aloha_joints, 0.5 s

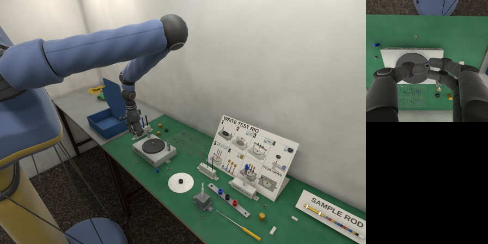R joints 100 18 -127 124 -56 -11 95, 530 -31 958, 0 1 -100, -9 100 1, 3, tips 0 -14 158, 15 12 160, -15 10 160. Torso joints 881. Base. Camera 183 -1046 1653, 48 70 -52, 80 -59 -5
[1.738, 0.306, -2.211, 2.169, -0.984, -0.184, 1.663, 0.02, 0.000, -0.014, 0.158, 0.015, 0.012, 0.160, -0.015, 0.010, 0.160, 0.881, 0.000, 0.000, 0.000]

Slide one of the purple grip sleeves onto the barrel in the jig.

[1.806, 0.540, -2.294, 2.219, -0.967, -0.177, 1.443, 0.01, 0.000, -0.014, 0.158, 0.015, 0.011, 0.160, -0.015, 0.010, 0.160, 0.880, 0.000, 0.000, 0.000]
